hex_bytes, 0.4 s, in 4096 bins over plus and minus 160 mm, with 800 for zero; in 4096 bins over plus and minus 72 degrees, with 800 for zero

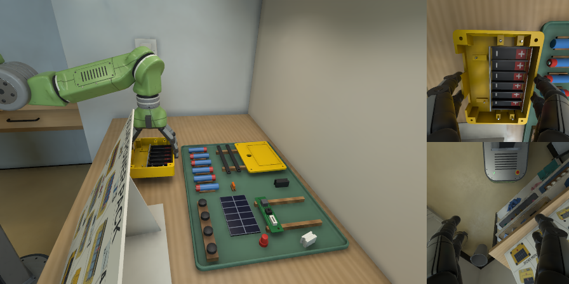R -445 227 114, 0 100 0, 54 0 84, 126, tips 18 -74 147, 18 74 147, -18 74 147, -18 -74 147. L -165 374 592, 0 100 0, 99 0 16, 119, tips 18 67 148, 18 -68 147, -18 -68 147, -18 67 147. Base. Camera 1237, 2 49 87, 100 -5 0

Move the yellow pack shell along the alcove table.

800800800800800800000800800800800800800800800800800800800ACA7D88207FC8047E12C8800800800800800800800800800800800800800800800
